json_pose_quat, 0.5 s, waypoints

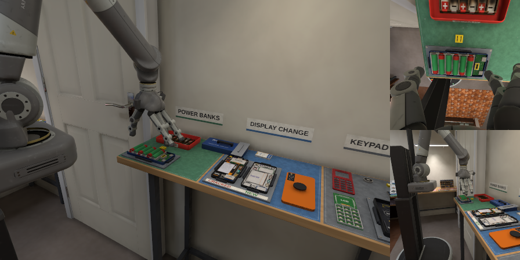R 422 -92 85, -1 3 -100, 15 -99 -3, 144, tips 0 -85 177, 30 125 156, 0 82 179, -30 125 157. Base. Camera -101 -705 406, 75 56 -35, 61 -79 2
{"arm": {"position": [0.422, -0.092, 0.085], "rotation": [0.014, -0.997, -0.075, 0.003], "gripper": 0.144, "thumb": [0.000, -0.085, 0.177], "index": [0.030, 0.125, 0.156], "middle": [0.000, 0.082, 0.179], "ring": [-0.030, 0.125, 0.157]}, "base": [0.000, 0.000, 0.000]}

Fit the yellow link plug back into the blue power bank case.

{"arm": {"position": [0.480, -0.099, 0.108], "rotation": [0.006, -0.957, -0.289, 0.004], "gripper": 0.108, "thumb": [0.000, -0.070, 0.176], "index": [0.030, 0.124, 0.157], "middle": [0.000, 0.059, 0.178]}}
